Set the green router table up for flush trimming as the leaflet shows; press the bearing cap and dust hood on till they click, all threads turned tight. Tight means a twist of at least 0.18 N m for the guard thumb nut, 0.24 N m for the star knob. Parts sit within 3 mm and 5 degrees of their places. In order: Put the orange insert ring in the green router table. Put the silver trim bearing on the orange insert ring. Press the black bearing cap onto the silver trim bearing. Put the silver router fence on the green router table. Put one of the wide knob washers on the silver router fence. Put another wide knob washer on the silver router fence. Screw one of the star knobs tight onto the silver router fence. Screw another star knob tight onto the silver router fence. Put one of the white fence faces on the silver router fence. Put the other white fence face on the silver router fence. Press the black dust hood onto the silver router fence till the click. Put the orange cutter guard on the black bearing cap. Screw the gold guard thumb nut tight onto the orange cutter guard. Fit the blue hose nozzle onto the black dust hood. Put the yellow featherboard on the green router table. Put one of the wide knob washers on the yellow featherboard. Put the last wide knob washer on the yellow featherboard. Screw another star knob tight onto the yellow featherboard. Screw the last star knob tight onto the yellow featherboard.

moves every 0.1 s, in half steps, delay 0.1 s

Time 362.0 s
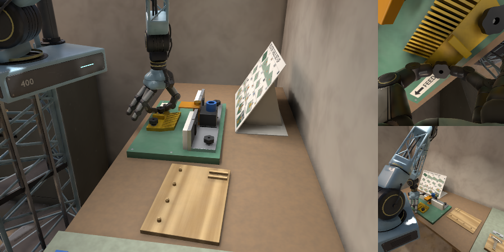C526 R472618527500600500413500451028t500473657i530620661m500525659r470620661e471444478

Ri500492506r500492506
R500498500501508498500i500492505r500492505
R499498502501520498500i500492505r500492505
R497500500500532500500i500492505r500492505
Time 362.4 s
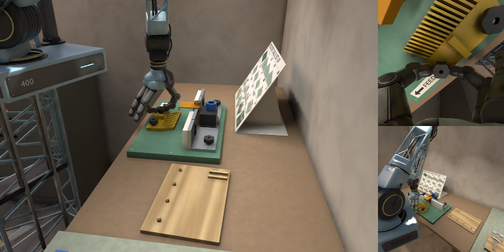C526 R472618527500600500412500452027t500474657i530611668m500524659r470611668e471443478

R497500500502536501500t500515492i500492505r500492505
R497498500500534500500i500492505r500492505
R497500500500526500500i500494503r500493504
R499500502500518500500
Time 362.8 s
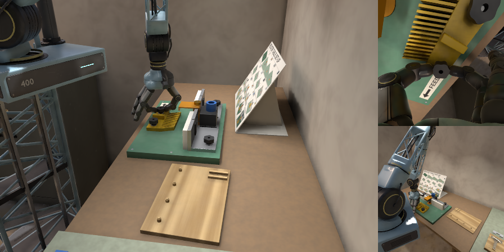C526 R472618527500600501404500473027t500473657i530601674m500524659r470602673e470442481

R499498502500514500500
R500500500500500500500i500498501
hold
hold
